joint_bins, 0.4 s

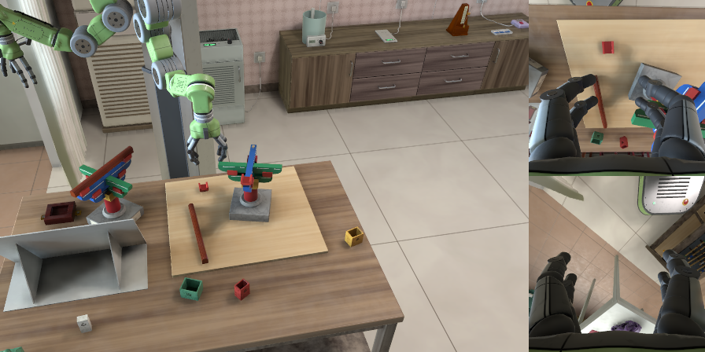R joints 48 -38 80 75 105 165 -33, 299 -437 1015, 0 0 -100, 0 100 0, 126, tips 18 -74 147, 18 74 147, -18 74 147, -18 -74 147. L joints 67 -46 75 84 120 147 11, 193 463 974, -1 1 -100, -73 68 1, 59, tips 18 38 146, 18 -37 147, -18 -37 146, -18 38 146. Torso joints 800. Base. Camera 1084 1368 1937, -61 -46 -64, -60 80 0

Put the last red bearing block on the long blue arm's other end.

128 129 127 128 128 128 128 255 128 128 128 128 128 128 128 128 128 128 128 128 123 144 52 156 173 67 185 120 128 128 128 128 128 128 128 128 128 128 128 128 129 128 128 128
